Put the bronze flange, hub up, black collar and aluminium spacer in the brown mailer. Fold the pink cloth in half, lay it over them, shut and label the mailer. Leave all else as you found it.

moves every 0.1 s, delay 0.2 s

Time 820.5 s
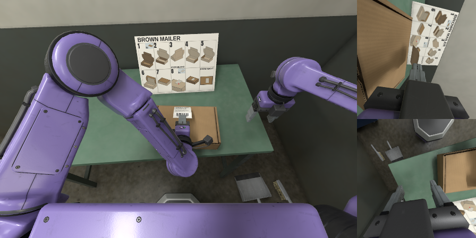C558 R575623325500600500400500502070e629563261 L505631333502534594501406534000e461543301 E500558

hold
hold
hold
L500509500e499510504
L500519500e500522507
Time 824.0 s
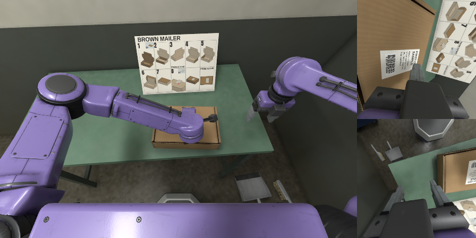C558 R575623325500600500400500502070e629563261 L509643345500576565502435576000e430573310 E500558

L500517504
L500509501
L500498499e496504499
L500491497e497498500
L500491489
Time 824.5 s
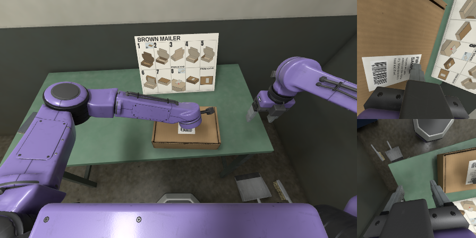C558 R575623325500600500400500502070e629563261 L509651351501582557502443582000e430578310 E500558

L500494481
L499503481
L500510487
L499511494
L500507498
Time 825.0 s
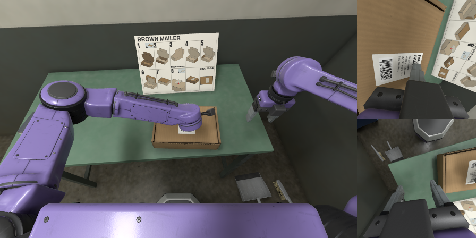C558 R575622325500600500400500502070e629563261 L509649347501582557502443582000e429577310 E500558

L500498499
L500492497
L500491488
L499493481
L499502481
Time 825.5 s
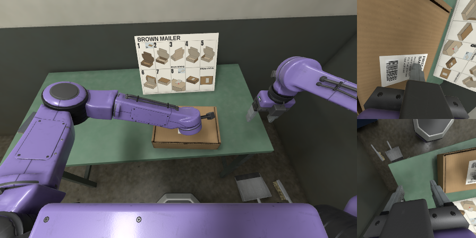C558 R575622325500600500400500502070e629563261 L509651345501582557502443582000e429578310 E500558

L499509488
L500511495
L500507499
L500498499
L500492496
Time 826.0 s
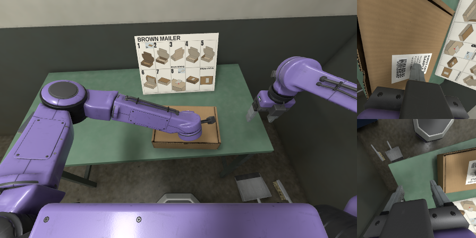C558 R575622325500600500400500502070e629563261 L508651340501582557502442582000e429577310 E500558

L500491488
L500493481
L500502482
L500509487
L500511494
